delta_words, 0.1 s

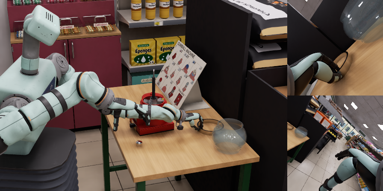R -39 626 1138, 20 97 11, 97 -21 9, 81, tips 13 -10 103, 18 89 104, 3 90 105. L 272 1015 1814, 43 88 19, -81 47 -36, 6, tips 13 -29 105, 18 -47 106, 3 -48 106. Base. Camera 1037, 0 42 91, 100 0 0

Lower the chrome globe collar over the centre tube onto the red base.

R right 0t500500500i500500500m500500500 L right 0 close 6t500496500i500504499m500503499 B500500500
